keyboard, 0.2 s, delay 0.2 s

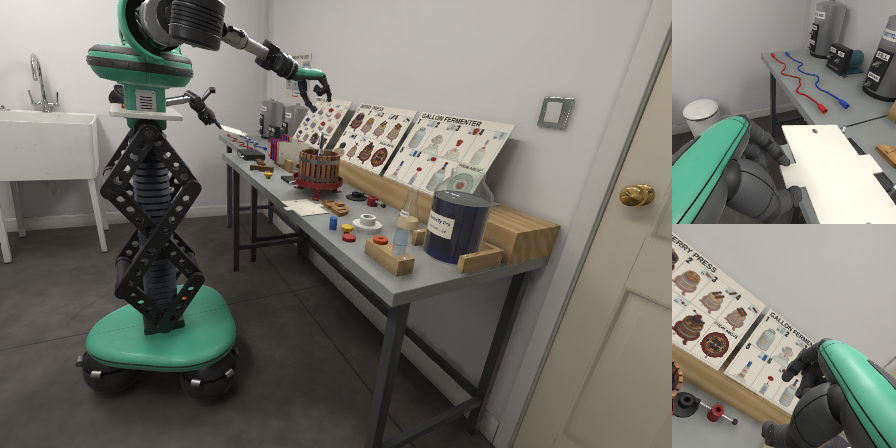R -46 37 1203, 44 86 25, 75 -51 42, 32, tips 15 14 124, 15 79 125, 6 44 74, -10 40 66, -22 39 59. L -602 230 1923, 55 77 32, 44 6 -90, 13, tips 15 -26 124, 15 -64 125, 6 -44 63, -10 -42 56, -22 -42 51. Base. Camera 1184, 4 35 94, 99 -10 0

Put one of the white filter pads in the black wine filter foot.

R> x1 L> a3 f3 w2 q1 l1 x13
